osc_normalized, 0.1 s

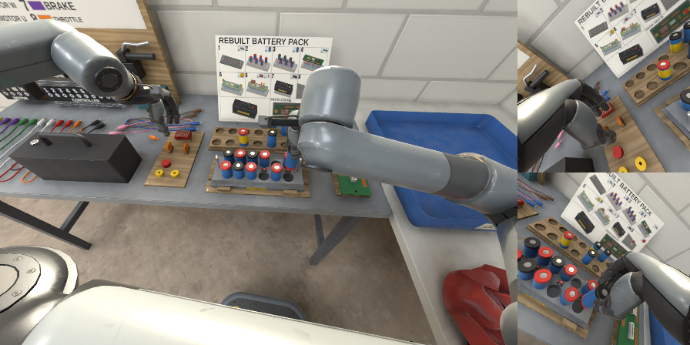R 480 -21 158, 0 -1 -100, 100 9 0, 24, tips 17 27 123, 25 68 125, 6 68 125, -13 42 57. L 513 325 163, -1 0 -100, -100 -9 1, 37, tips 17 -20 124, 26 -74 125, 6 -74 124, -13 -40 66. Base. Head 9 52. Camera 125 12 496, 61 10 -78, 16 -99 0

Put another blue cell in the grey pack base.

[-0.003, 0.005, -0.074, -0.013, -0.009, 0.000, 0.81, 0.000, 0.000, 0.000, 0.000, 0.000, 0.000, 0.000, 0.000, 0.000, 0.000, 0.000, 0.000, 0.000, 0.000, 0.000, 0.000, 0.000, 0.000, 0.22, 0.000, 0.000, 0.000, 0.000, 0.000, 0.000, 0.000, 0.000, 0.000, 0.000, 0.000, 0.000, 0.000, 0.000, 0.000, 0.000, 0.000]
